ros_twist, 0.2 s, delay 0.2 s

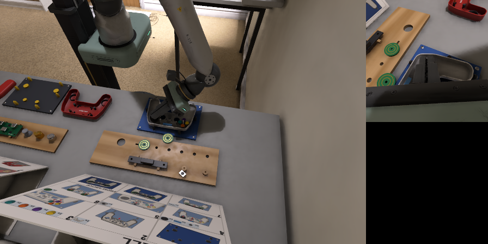R 310 -358 45, -71 -41 -57, -50 87 0, 2. Base. Camera 489 -742 615, -11 54 -83, 98 20 0

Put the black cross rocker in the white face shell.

twist: {linear: {x: 0.002, y: -0.003, z: 0.004}, angular: {x: 0.00, y: 0.00, z: 0.00}}
gripper: {position: 0.013}
cmd_vel: {linear: {x: 0.000, y: 0.000}, angular: {z: 0.00}}
